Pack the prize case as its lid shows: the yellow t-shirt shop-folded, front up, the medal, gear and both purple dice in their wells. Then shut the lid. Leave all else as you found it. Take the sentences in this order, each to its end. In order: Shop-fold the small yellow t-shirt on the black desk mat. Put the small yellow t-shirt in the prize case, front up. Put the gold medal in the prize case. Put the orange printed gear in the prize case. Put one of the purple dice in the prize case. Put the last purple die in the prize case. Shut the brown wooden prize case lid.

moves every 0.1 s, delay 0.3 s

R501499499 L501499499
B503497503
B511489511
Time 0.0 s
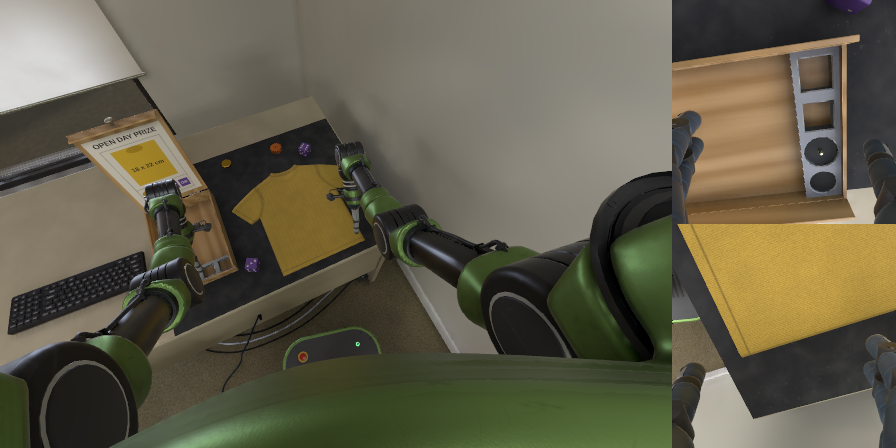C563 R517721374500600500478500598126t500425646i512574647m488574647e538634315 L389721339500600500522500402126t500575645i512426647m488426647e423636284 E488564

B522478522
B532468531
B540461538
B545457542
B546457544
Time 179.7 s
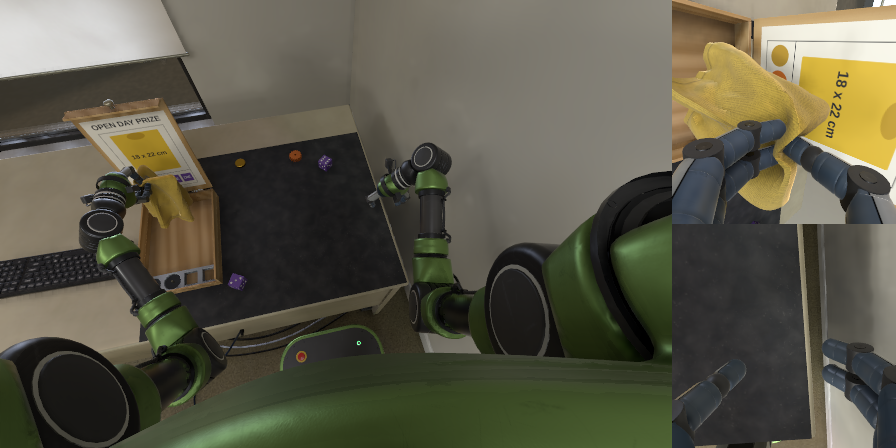C564 R541695362497599514598500519062t500460645i512539647m488539647e553654272 L366669365487571570487429569000t500507642i512493644m488493644e431653248 E488564

L500503501508499502500
L500502501507499502500
L500501500505499501500
L500500500
hold
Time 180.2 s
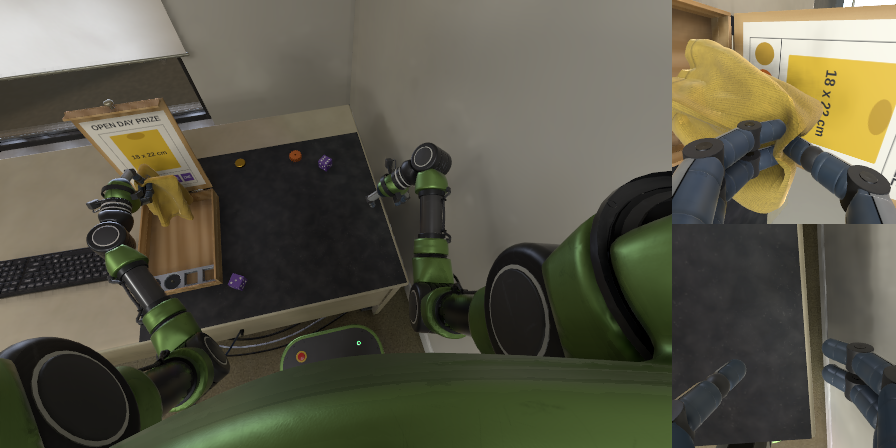C564 R541695362497599514598500519062t500460645i512539647m488539647e553654272 L365670366485561578489421560000t500507642i512493644m488493644e432654246 E488564

hold
hold
hold
hold
hold
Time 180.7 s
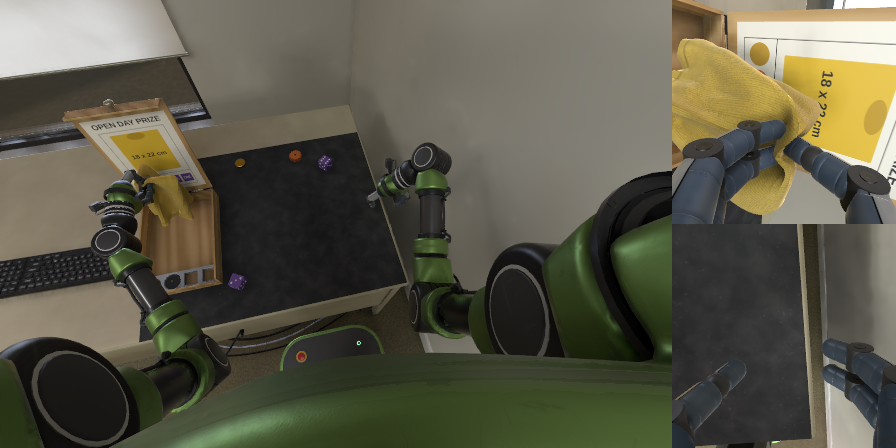C564 R541695362497599514598500519062t500460645i512539647m488539647e553654272 L365671366484558580489418556000t500506642i512493644m488493644e432654246 E488564

L501499499
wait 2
L501500500
L500501500
L500502501500499500500
L499503501
L499505502499498500500
L498506503499497500500
L498507504498496500500
L498508505498496500500
L497508506498496499500
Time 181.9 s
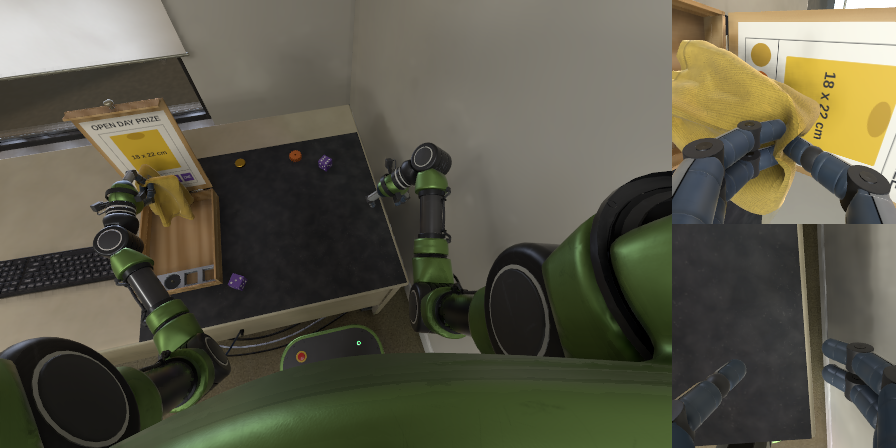C564 R541695362497599514598500519062t500460645i512539647m488539647e553654272 L365672367484558580488418557000t500506642i512493644m488493644e432654246 E488564

L497507506498496499500
L497506507498496499500
L498505507498496500500
L498503508499496500500
L498502508499496500500
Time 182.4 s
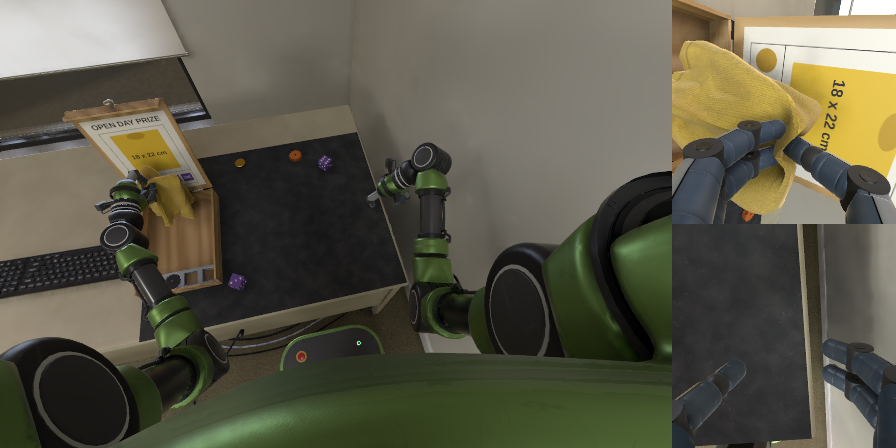C564 R541695362497599514598500519062t500460645i512539647m488539647e553654272 L364675369480560577485420558000t500506642i512493644m488493644e431653248 E488564

L497502508499496500500
L498502509499497500500
L498501510499497500500
L498501510499497500500
L498501511499497499500
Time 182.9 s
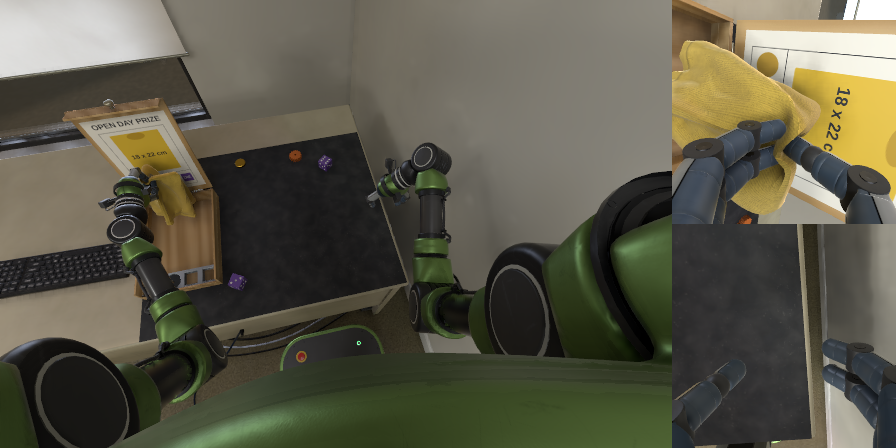C564 R541695362497599514598500519062t500460645i512539647m488539647e553654272 L362677373476562575481421559000t500506642i512493644m488493644e430653251 E488564

L498500511499497499500
L498500512499497500500
L499500512499497500500
L498499511500497500500
L499499510
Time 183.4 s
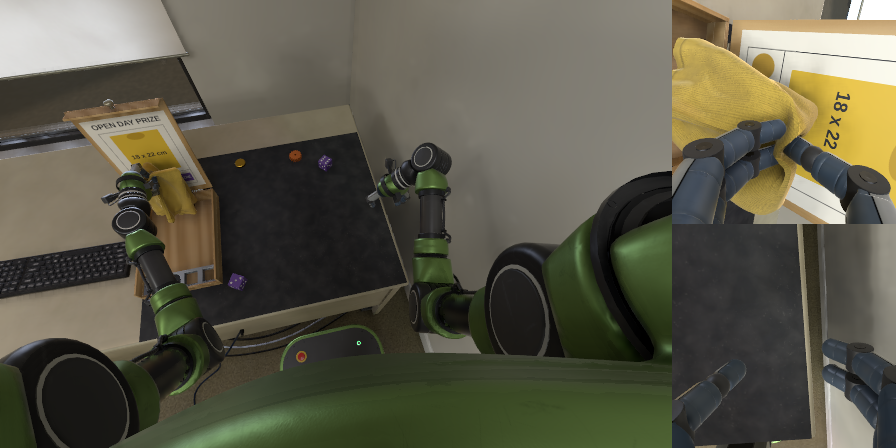C564 R541695362497599514598500519062t500460645i512539647m488539647e553654272 L361678377474563573479422559000t500506642i512493644m488493644e429652254 E488564

L499500509500498500500
L500499508499498500500
L500499506
L500499505
hold
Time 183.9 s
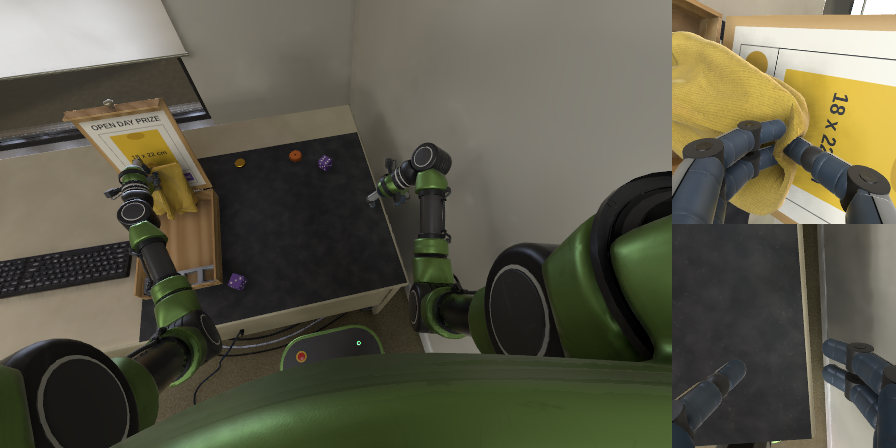C564 R541695362497599514598500519062t500460645i512539647m488539647e553654272 L361678382471563572476423559000t500506642i512493644m488493644e427651258 E488564

hold
hold
hold
hold
hold
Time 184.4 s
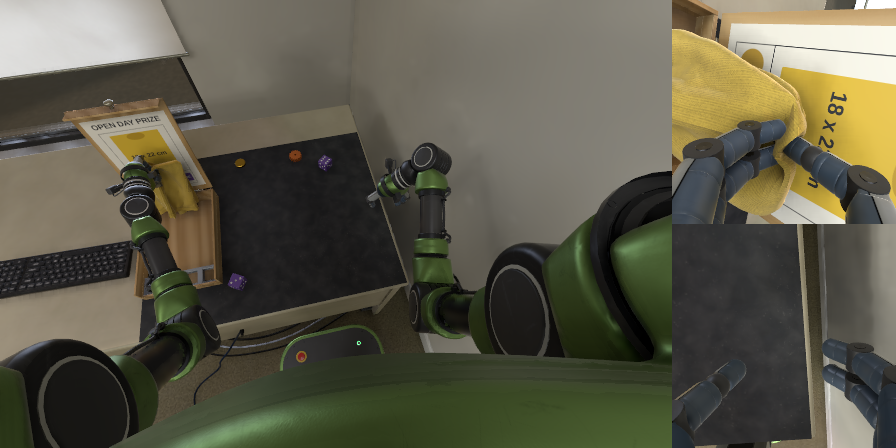C564 R541695362497599514598500519062t500460645i512539647m488539647e553654272 L361678383470564571476423559000t500506642i512493644m488493644e427650260 E488564

hold
L501499497
L502500496
L503501493501501500500
L504502491501502500500
L504503488501503500500
L505503487501503500500
L505504485502504500500
L507505483502504500500
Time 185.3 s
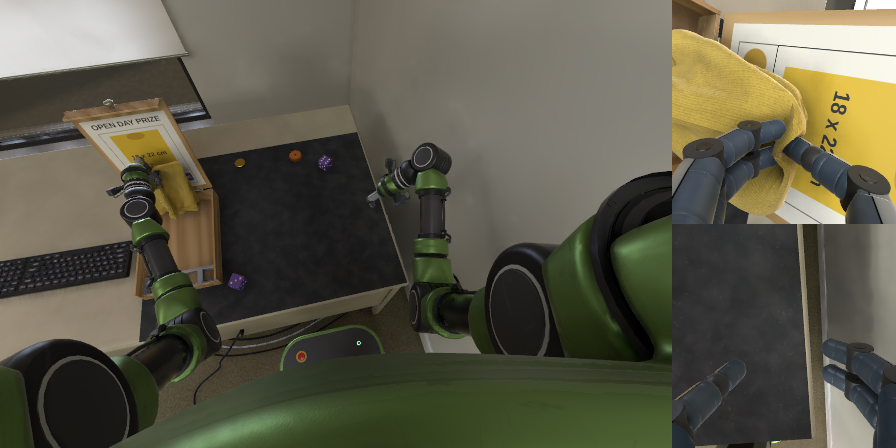C564 R541695362497599514598500519062t500460645i512539647m488539647e553654272 L361679382471564571476423559000t500506642i512493644m488493644e428651258 E488564

L507506482502505501500
L506506481502504501500
L506507481502504501500
L506507481502504500500
L505507481
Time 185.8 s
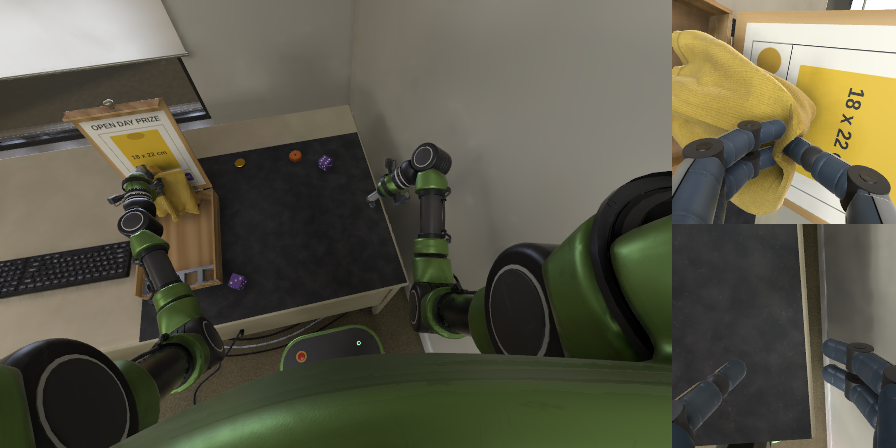C564 R541695362497599514598500519062t500460645i512539647m488539647e553654272 L363681377474563574479422559000t500506642i512493644m488493644e429652254 E488564

L504507481501502500500
L504506482501502501500
L505507482501502501500
L505507482502502501500
L504507482502502500500
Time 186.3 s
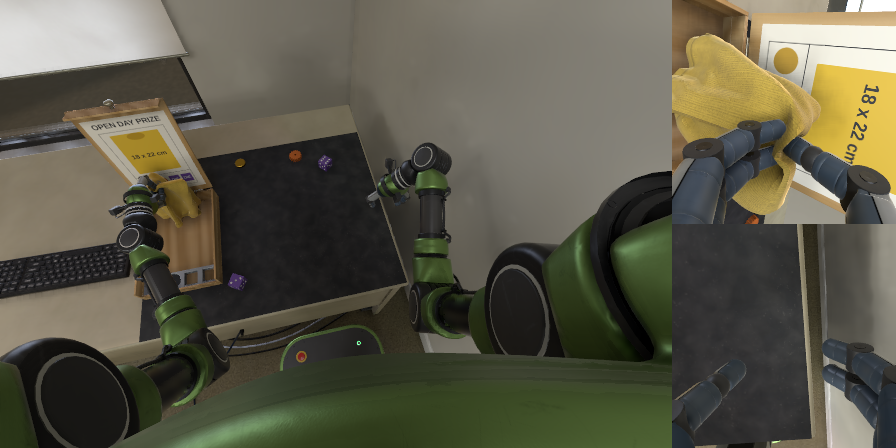C564 R541695362497599514598500519062t500460645i512539647m488539647e553654272 L365684370478561576482421558000t500506642i512493644m488493644e432653248 E488564

L504508482502502500500
L503507482
L503507482501502500500
L503507483501502501500
L503506484
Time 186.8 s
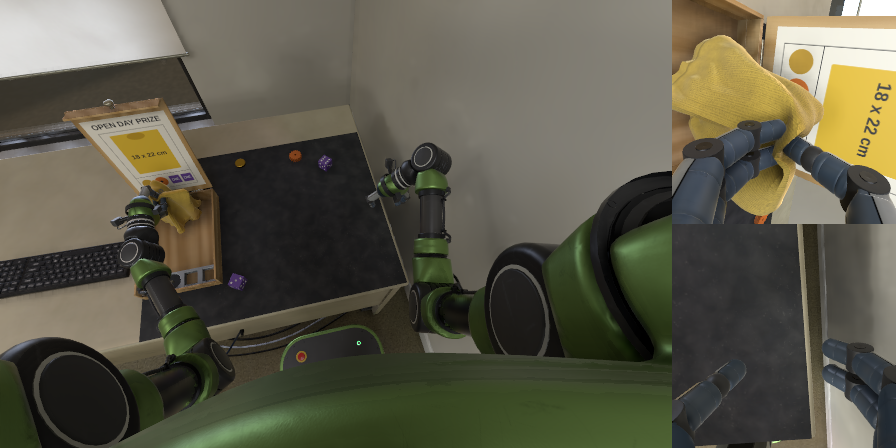C564 R541695362497599514598500519062t500460645i512539647m488539647e553654272 L367687363479559578484419557000t500506642i512493644m488493644e435654243 E488564

L503507485501501500500
L502506487501501500500
L501504490
L501503492501501500500
L500502493
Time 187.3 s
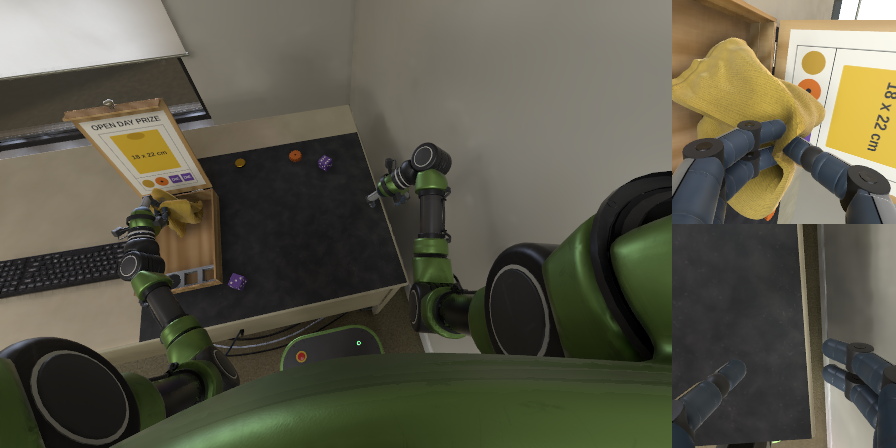C564 R541695362497599514598500519062t500460645i512539647m488539647e553654272 L367690357480558579486419556000t500506642i512493644m488493644e438655240 E488564

L501502495
hold
hold
hold
hold
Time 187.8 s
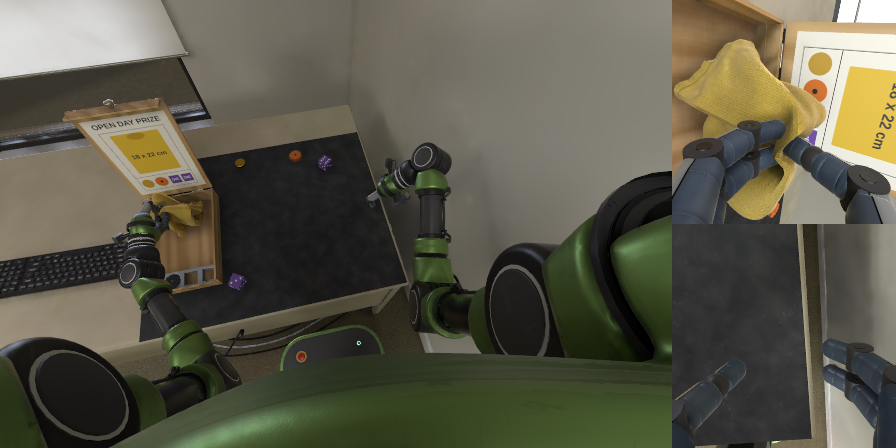C564 R541695362497599514598500519062t500460645i512539647m488539647e553654272 L367691355481557580486418556000t500506642i512493644m488493644e438655239 E488564

L500499499
L500500498
L500501496501500499500
L501503493501501497500
L501505491501501496500
L502507489501501495500
L502509487502500494500
L502511485502500493500
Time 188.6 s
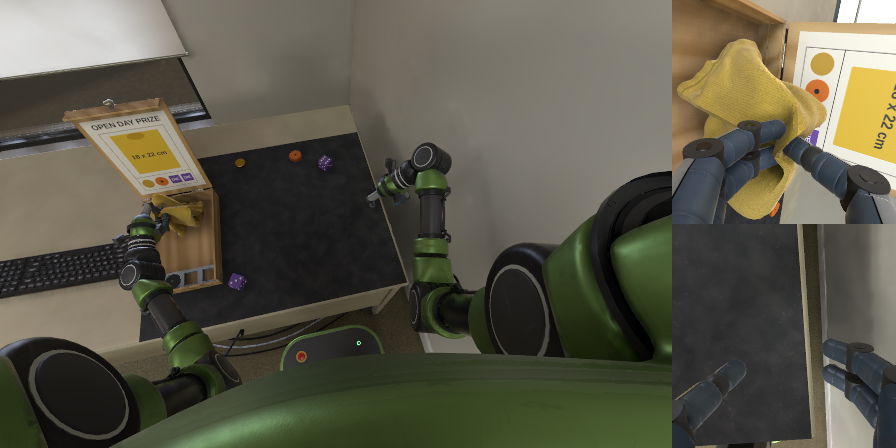C564 R541695362497599514598500519062t500460645i512539647m488539647e553654272 L368692353483557580485418555000t500506642i512493644m488493644e439655238 E488564

L502512485502500492500
L501512485502500492500
L501513485502500492500
L502514485502500492500
L502515485502500492500
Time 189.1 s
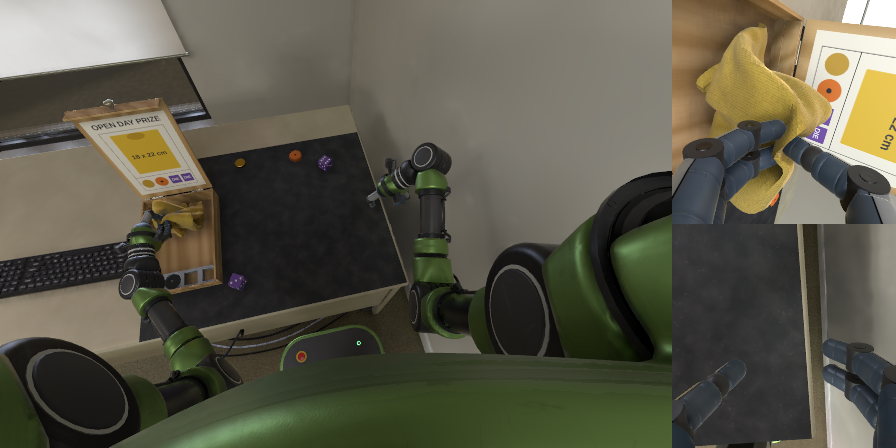C564 R541695362497599514598500519062t500460645i512539647m488539647e553654272 L368696349488557581478419554000t500506642i512493644m488493644e440655237 E488564

L502515485502500492500
L502515486501500492500
L502517486501500492500
L502517487501500492500
L501516488502500493500
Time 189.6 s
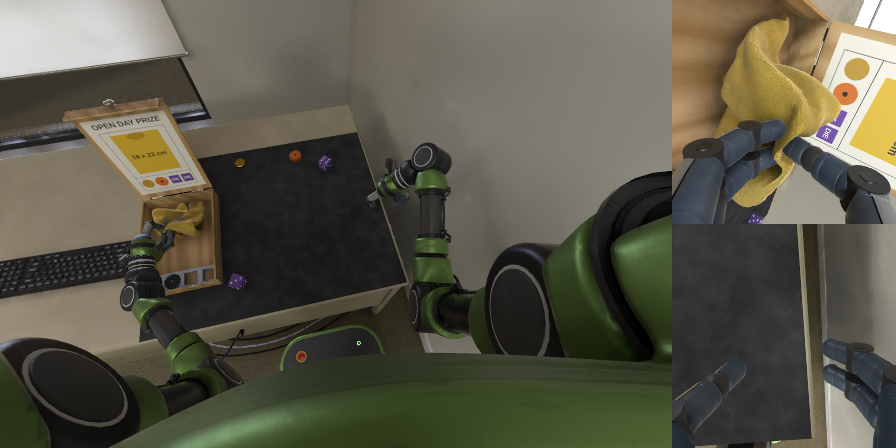C564 R541695362497599514598500519062t500460645i512539647m488539647e553654272 L369701344493556583471420552000t500506642i512493644m488493644e440655236 E488564

L501513489502500494500
L501511491501500495500
L501508493501500496500
hold
hold
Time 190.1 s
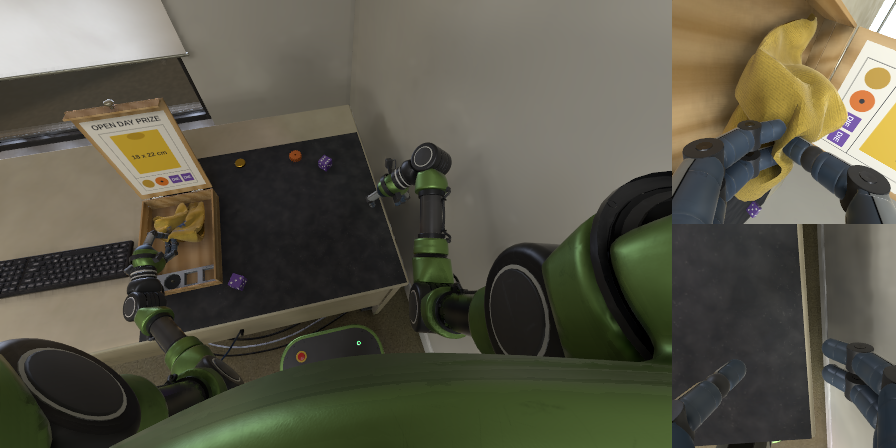C564 R541695362497599514598500519062t500460645i512539647m488539647e553654272 L369708339499555583463422551000t500506642i512493644m488493644e439655236 E488564

hold
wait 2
L501501498
L501503496
L502506494499501500500
L502509492
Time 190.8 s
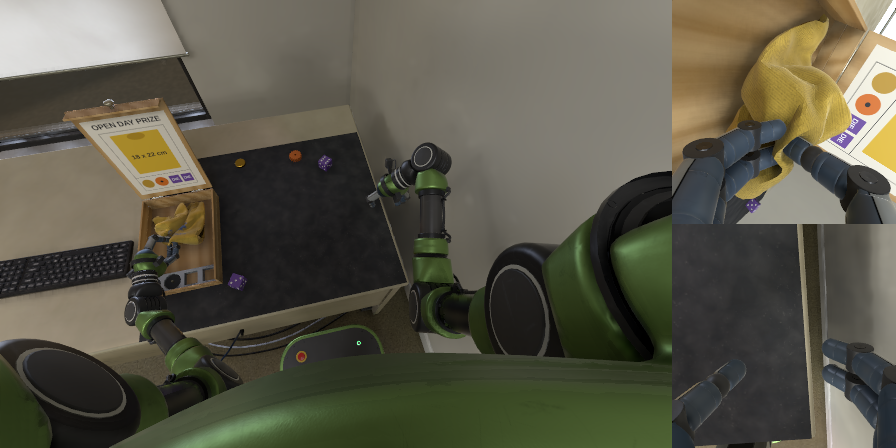C564 R541695362497599514598500519062t500460645i512539647m488539647e553654272 L369710338501554584460423550000t500506642i512493644m488493644e439655237 E488564

L502511490
L502513490499500499500
L502513490498500499500
L501514491498501500500
L501513492497501501500
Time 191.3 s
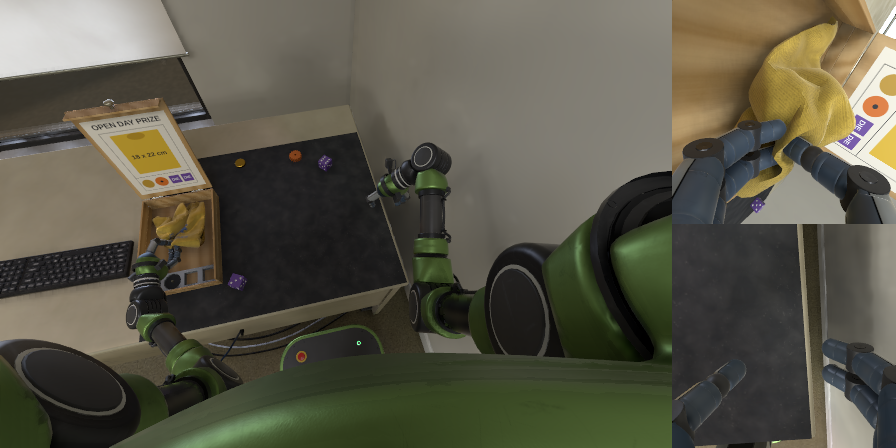C564 R541695362497599514598500519062t500460645i512539647m488539647e553654272 L370713335502555583460424551000t500506642i512493644m488493644e439655237 E488564

L501514493
L501513494497501502500
L501512494
L501510496
L500507497498500501500
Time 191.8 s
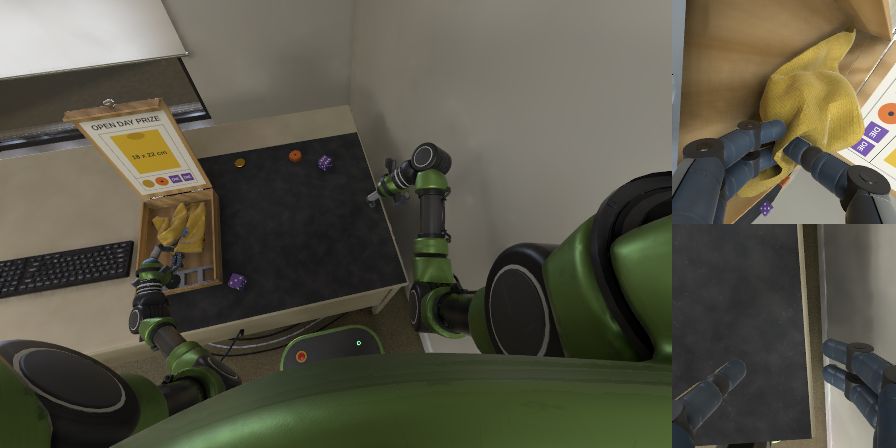C564 R541695362497599514598500519062t500460645i512539647m488539647e553654273 L370719332502558582461425554000t500506642i512493644m488493644e438655237 E488564

L500504498
hold
L501500499500500500500
hold
hold
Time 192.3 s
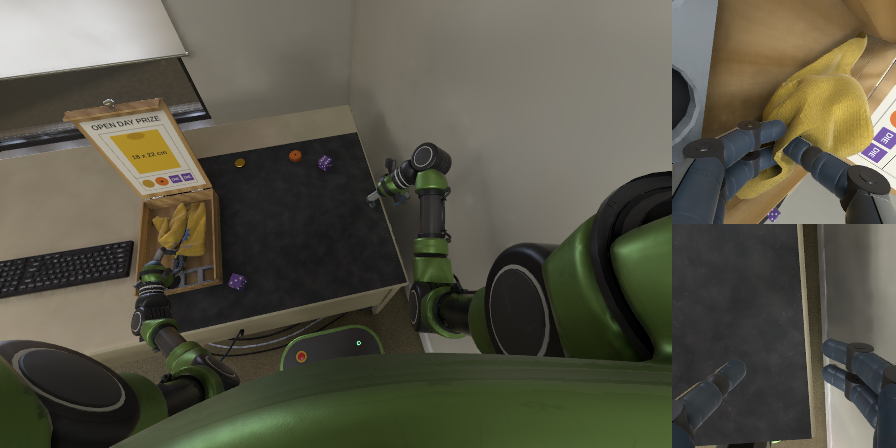C564 R541695362497599514598500519062t500460645i512539647m488539647e553654273 L370722331501560580462426556000t500506642i512493644m488493644e437655237 E488564

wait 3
Lt500485492
L500499499t500490495i500508496m500508496
Lt500502500i500497500m500497500
Lt500513503i500488502m500488502
Lt500516503i500486502m500486502
Lt500515503i500487502m500487502
Lt500507501i500494501m500494501
hold
hold
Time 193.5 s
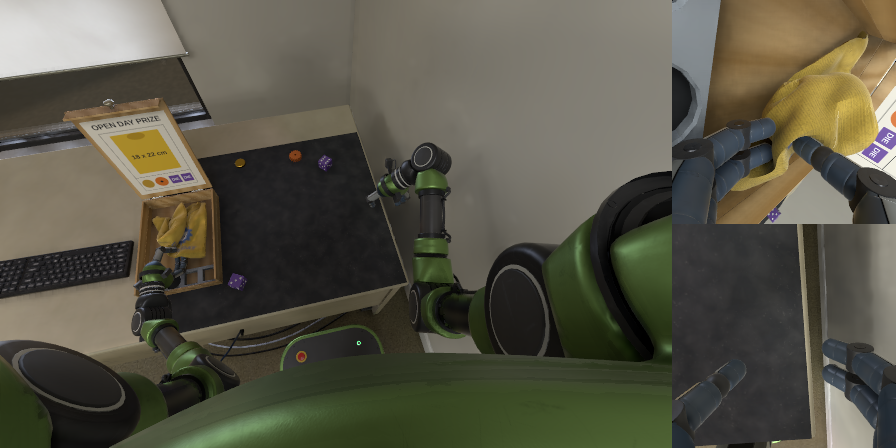C564 R541695362497599514598500519062t500460645i512539647m488539647e553654273 L370722331501560580462426556022t500520645i512481646m488481646e437655237 E488564

L500498499
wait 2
L501498499
L501498498
L501498497
L501499495499500501500
L501499493
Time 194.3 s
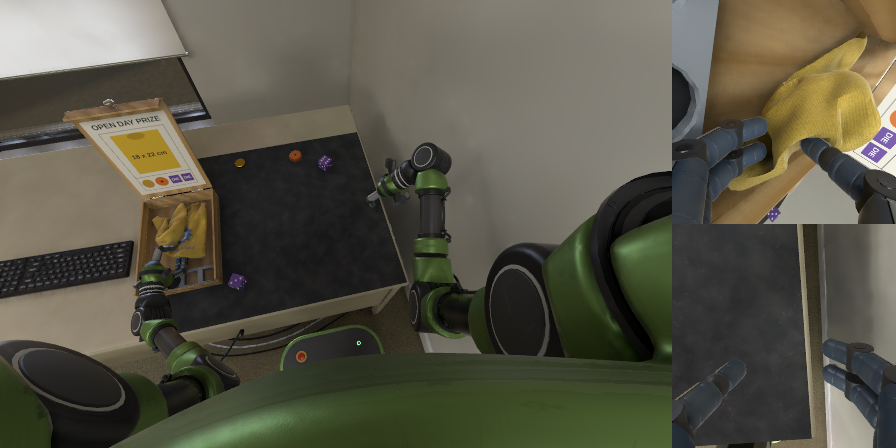C564 R541695362497599514598500519062t500460645i512539647m488539647e553654273 L370722331501560580462426556027t500523645i512478647m488479647e438655237 E488564

L501499491
L501498490499501501500
L501497489498501501500
L501497488498501502500
L502497487497501502500
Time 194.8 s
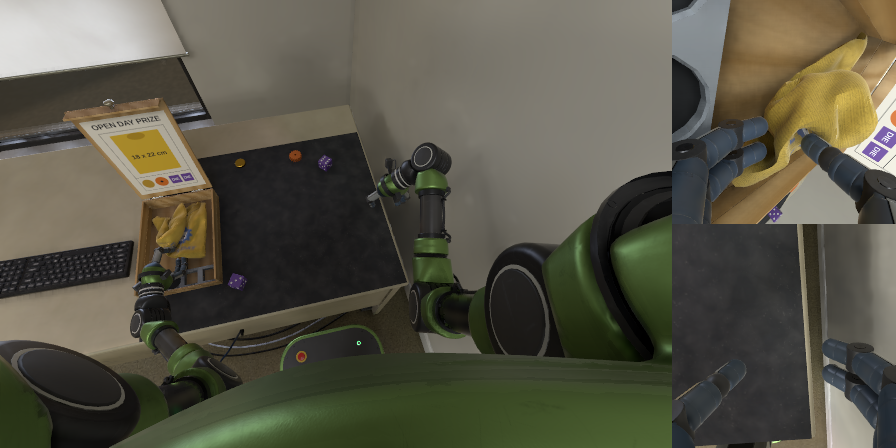C564 R541695362497599514598500519062t500460645i512539647m488539647e553654273 L371721329501560580463426556027t500523645i512478647m488479647e439655236 E488564

L502496487497500502500
L502496489497500502500
L502495491497500502500
L503494493497501503500
L503492496495501503500
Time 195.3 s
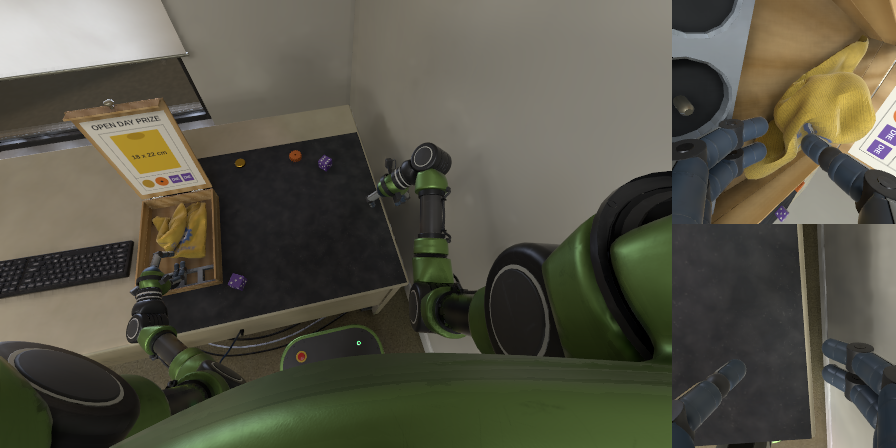C564 R541695362497599514598500519062t500460645i512539647m488539647e553654273 L371720325500563578465427559026t500523645i512479647m488479647e443655234 E488564

L503488498494501503500
L504484501492501504500t500502500i500498500m500498500
L504479502491502504500
L504474504491502504500t500503500i500497500m500497500
L504472505490502504500t500503500i500497500m500497500
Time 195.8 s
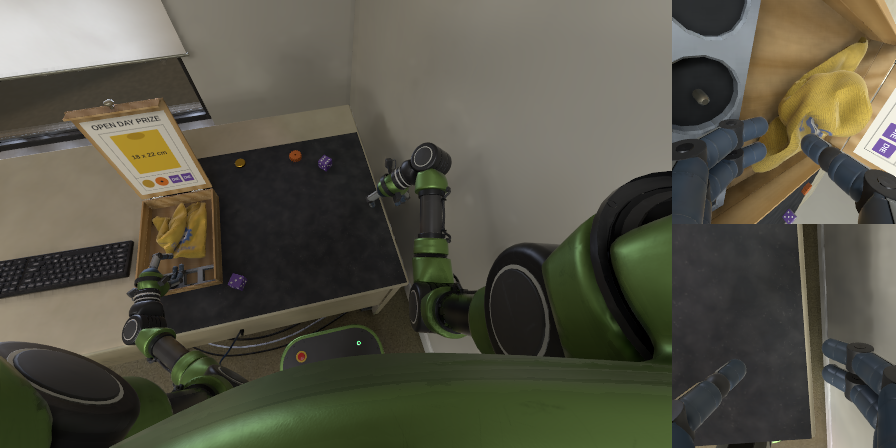C564 R541695362497599514598500519062t500460645i512539647m488539647e553654273 L372718323499567574468429563026t500523645i512479647m488479647e445655233 E488564

L504471506490501504500i500497500m500497500
L503474507490501505500t500504500i500496500m500496500
L503478507491501505500t500503500
L502483509491502504500t500505500i500495500m500495500
L501487510492501502500t500502500i500497500m500497500
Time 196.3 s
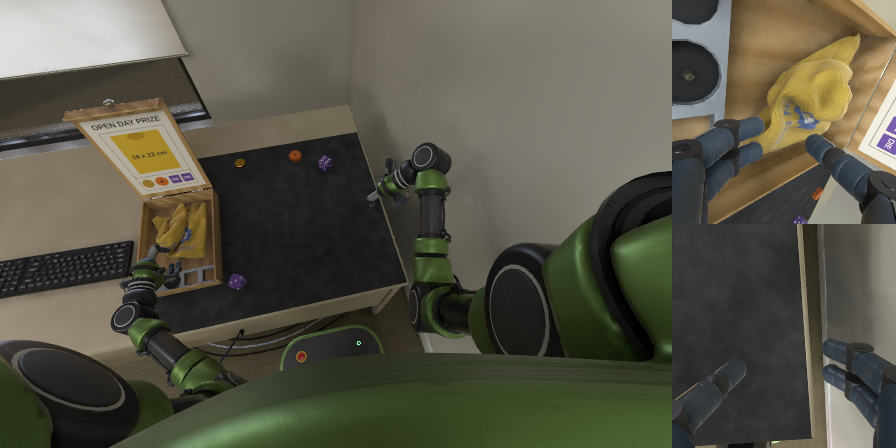C564 R539695365497599514598500522062t500460645i512539647m488539647e553654276 L372709323494576564472437572034t500526645i512475647m488475647e451655230 E488564

L500489514492501502500t500505500i500495500m500495500
L500491517492501501500t500502500i500497500m500497500
L500492522492502501500t500506500i500494500m500494500
L501493525492502501500t500503500i500498500m500498500
L501494527492501501500t500506500i500494500m500494500
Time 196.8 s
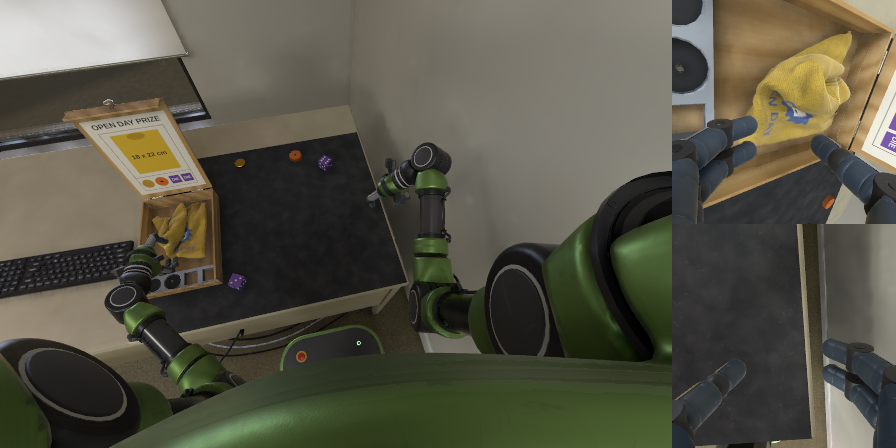C564 R538695365497599514598500522062t500460645i512539647m488539647e553654276 L372704327492583555475445580045t500532645i512469647m488469647e449655230 E488564

L501494530493501501500t500502500i500498500m500498500
L501495530493501501500t500505500i500494500m500494500
L500496530494501501500t500502500i500498500m500498500
L500496528494501501500t500505500i500495500m500495500
L500497526495501500500t500502500i500498500m500498500
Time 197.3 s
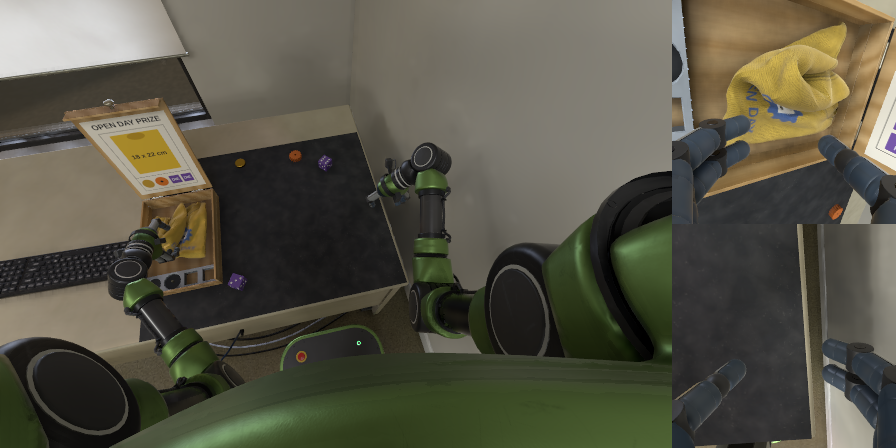C564 R541695362497599514598500519062t500460645i512539647m488539647e553654272 L374701338493588546480453586056t500537645i512464647m488464647e441655236 E488564

L501497523495501500500t500504500i500496500m500496500
L500498521496501500500
L500498517497501501500i500497500m500497500
L500499513
L501499508
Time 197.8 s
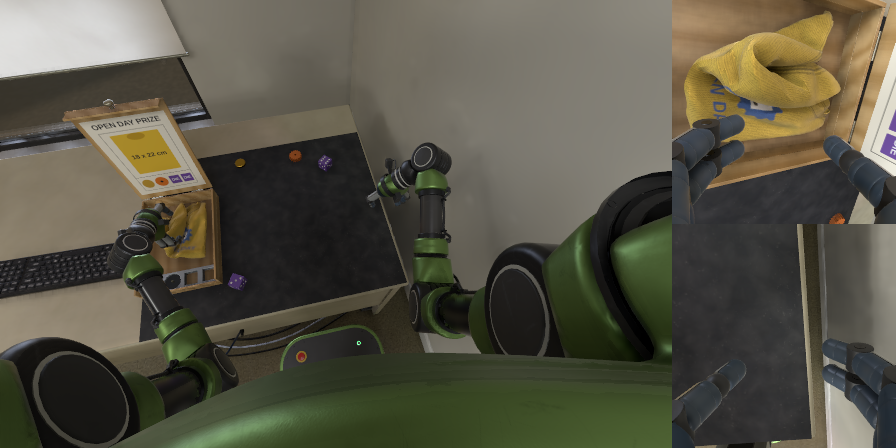C564 R541695362497599514598500519062t500460645i512539647m488539647e553654272 L374700348493591540481459589064t500541645i512460647m488460647e436655242 E488564

L500499504499500500500
hold
hold
hold
hold
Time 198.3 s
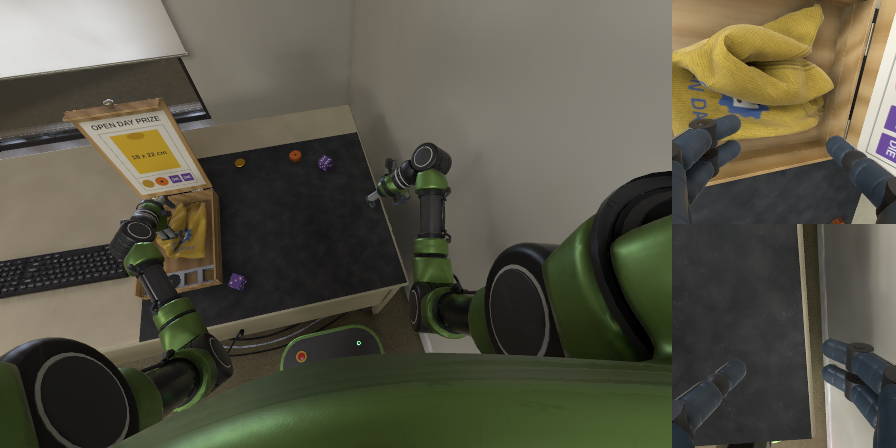C564 R541695362497599514598500519062t500460645i512539647m488539647e553654272 L374700353493592538483462591069t500543645i512457647m488457647e433654246 E488564

L502501501499500501500t500502500i500499500m500499500
L502504504497500501500
L504508507494500502500
L505511510492499502500
L506515512490499503500
L506518514488499503500
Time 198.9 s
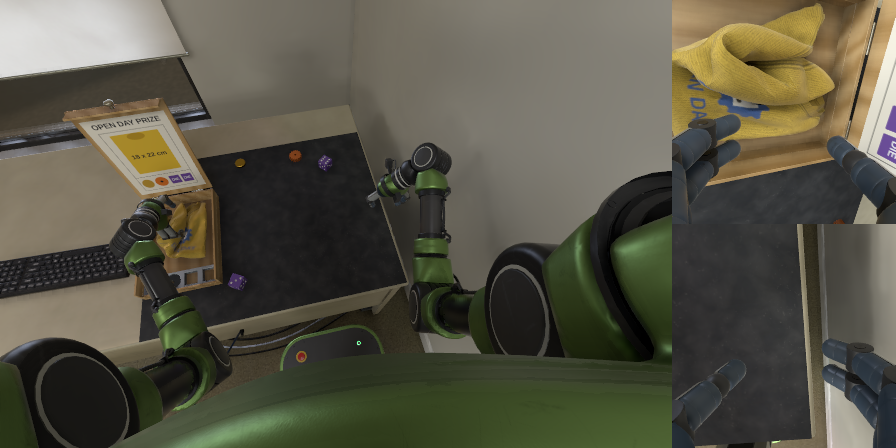C564 R541695362497599514598500519062t500460645i512539647m488539647e553654272 L375701354492593535483464592071t500545645i512457647m488457647e433654248 E488564

L506518514486499504500
L505519514486499504500
L504518511486499504500
L503518509486499503500
L503518507488499503500
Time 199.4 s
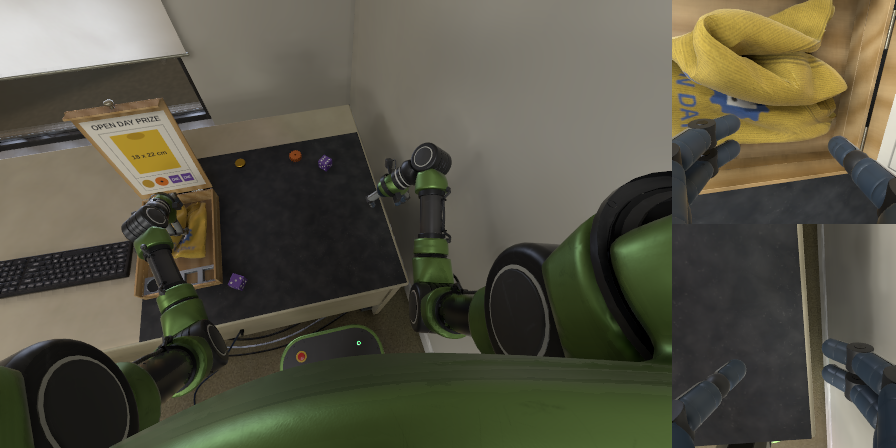C564 R541695362497599514598500519062t500460645i512539647m488539647e553654272 L376707358488597521483477596071t500545645i512457647m488457647e430652256 E488564

L501517506490499503500
L501517505492499503500
L500516503493499503500
L500514503494499503500
L500512501495499503500
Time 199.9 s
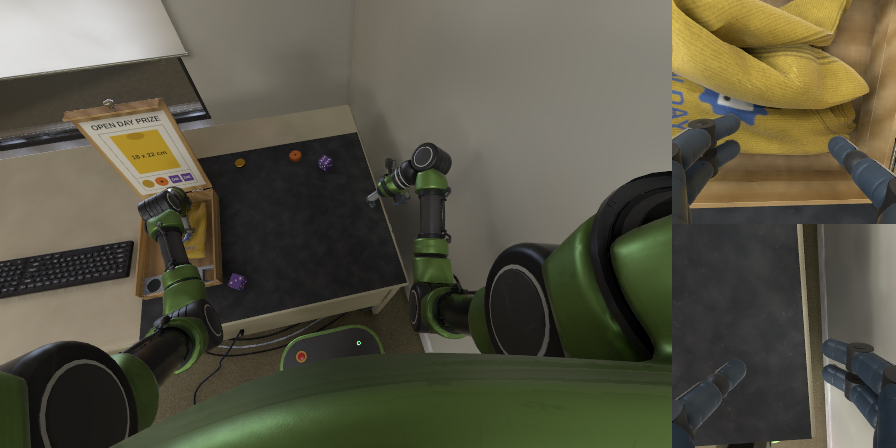C564 R541695362497599514598500519062t500460645i512539647m488539647e553654272 L377714361484598506482491598071t500545645i512457647m488457647e428649264 E488564

L500509501496499502500
L500507500
L500504500498500501500
hold
hold
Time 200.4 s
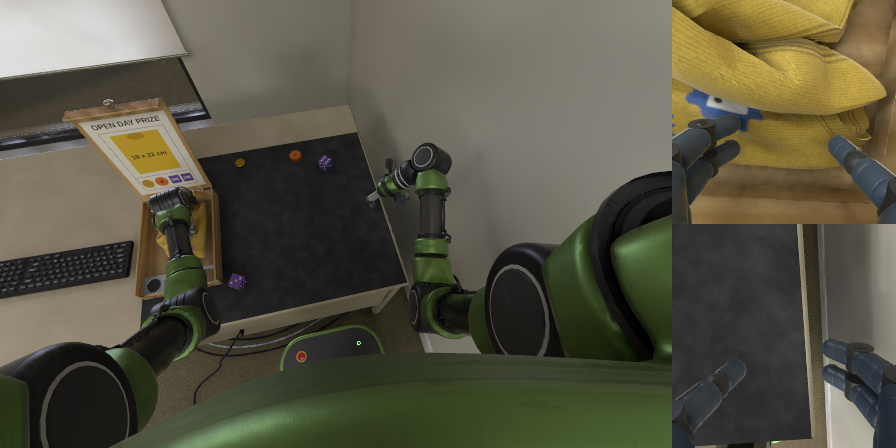C564 R541695361497599514598500519062t500460645i512539647m488539647e553654272 L377720362480598498481498598071t500545645i512457647m488457647e427647269 E488564

L500499499500500500500
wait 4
L499499499
L498499499
L496499498
L494499498
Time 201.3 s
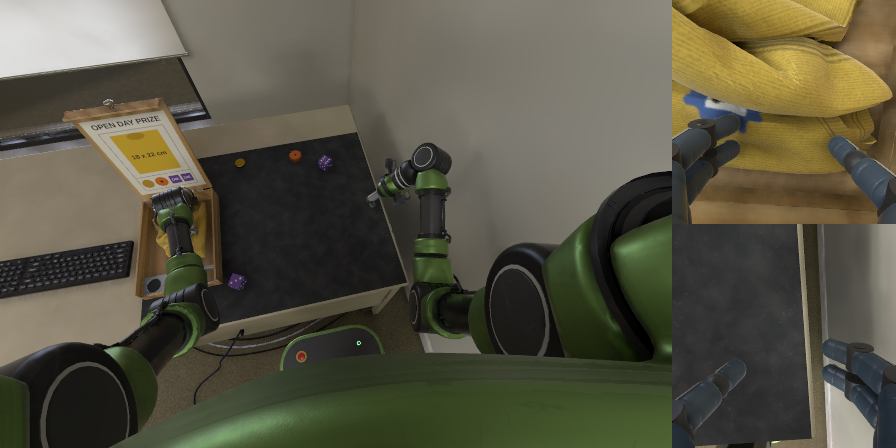C564 R541695361497599514598500519062t500460645i512539647m488539647e553654272 L377721362479598496481500598071t500545645i512457647m488457647e427646270 E488564

L492498497
L490498496
L488497496
L486497495
L484496495
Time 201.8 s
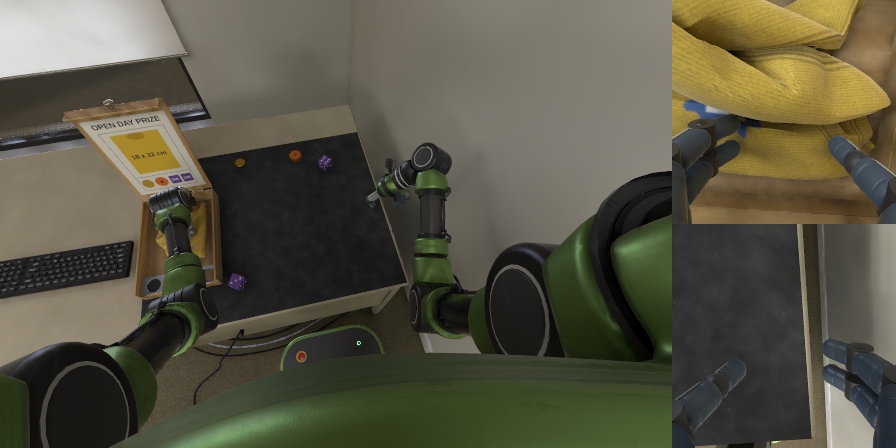C564 R541695361497599514598500519062t500460645i512539647m488539647e553654272 L375721362479598496481500598071t500545645i512457647m488457647e426646270 E488564

L483495494
L482493494
L481492494
L481492494
L481493494500499499500
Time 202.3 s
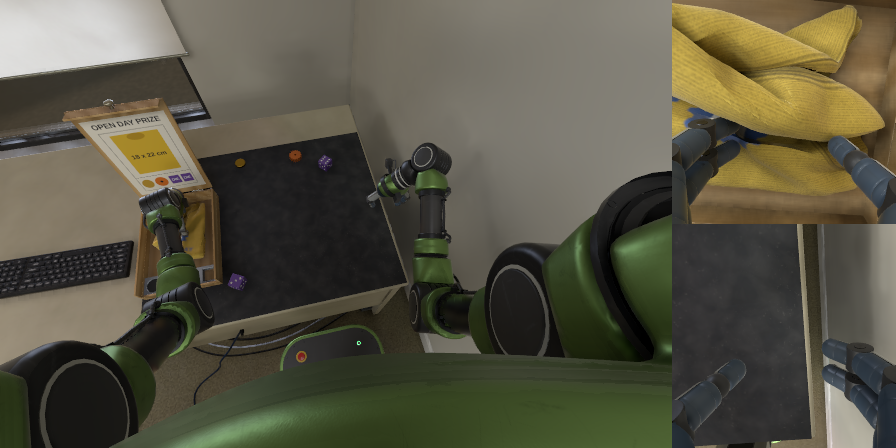C564 R541695361497599514598500519062t500460645i512539647m488539647e553654272 L369720361479598496481500598071t500545645i512457647m488457647e424646271 E488564

L481495494500500498500
L481496493501500497500
L481498493501500496500
L481499493501500496500
L481499493501500496500
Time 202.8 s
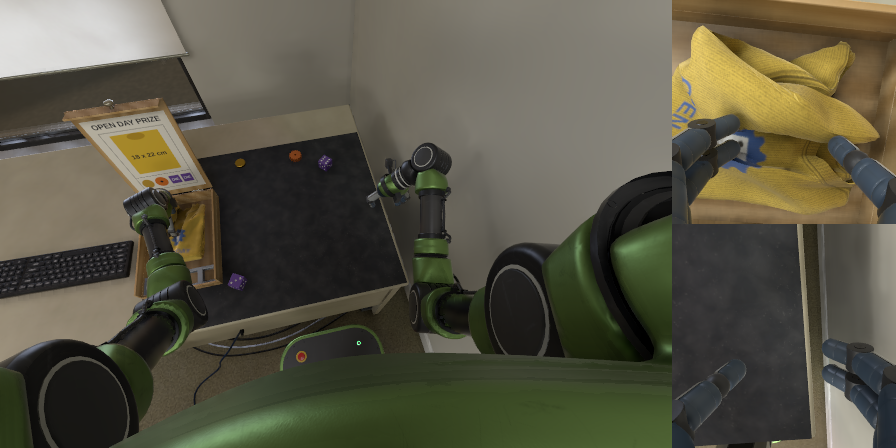C564 R541695362497599514598500519062t500460645i512539647m488539647e553654272 L362717359481598496481500598071t500545645i512457647m488457647e421645271 E488564

L481499493501500496500
L482500492501500495500
L482501493501500495500
L483502494501500496500
L485503494501500496500
